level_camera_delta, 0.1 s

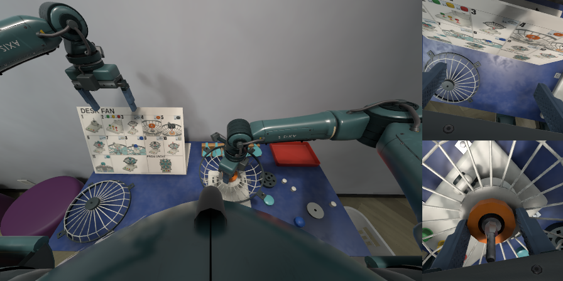R 71 468 257, 0 100 0, 55 0 83, 58. L -310 263 382, -1 100 -1, 100 1 0, 110. Base. Head 0 48. Camera 1389, 0 74 67, 100 0 0

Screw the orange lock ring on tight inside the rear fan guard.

R500500500500500500460 B500500500
